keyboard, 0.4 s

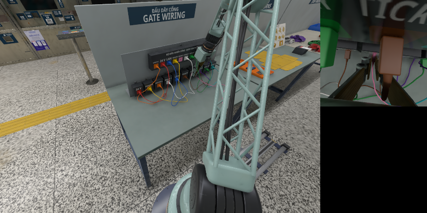R 307 545 980, -14 96 26, 87 -1 49, 10. Base. Head -29 44. Camera 631, 0 70 71, 100 0 0

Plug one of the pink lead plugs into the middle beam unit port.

> d2 r1 s3 z10 B 0 0 0.1
